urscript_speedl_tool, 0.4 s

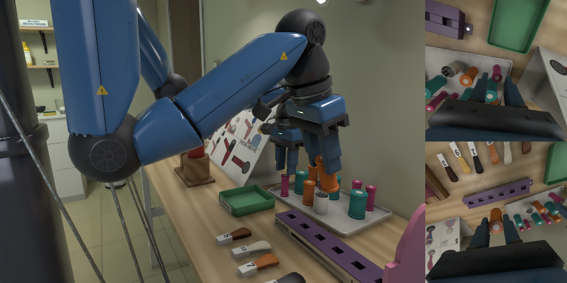R 197 166 451, 28 95 9, -30 0 95, 31. L 206 283 726, 0 100 0, -46 0 89, 36. Base. Camera 377, -1 26 97, 100 3 0

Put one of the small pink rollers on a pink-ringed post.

speedl(in_tool([0.000, 0.000, 0.000, 0.00, 0.00, 0.00]), a=5) # right
rq_move(181) # right
speedl(in_tool([-0.002, 0.004, 0.019, 0.00, 0.00, 0.00]), a=5) # left
rq_move(158) # left
set_base([0.000, 0.000, 0.000])
